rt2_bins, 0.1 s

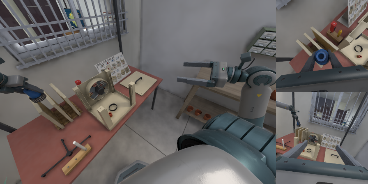R 374 -435 507, 83 50 -23, 53 -84 9, 128. L 758 332 371, 46 -10 -88, -23 -97 -1, 51. Base. Camera 123 -38 774, 61 -33 -72, -47 -88 0

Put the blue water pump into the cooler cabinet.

0 128 128 128 128 128 128 0 125 105 129 128 128 108 173 128 128 128
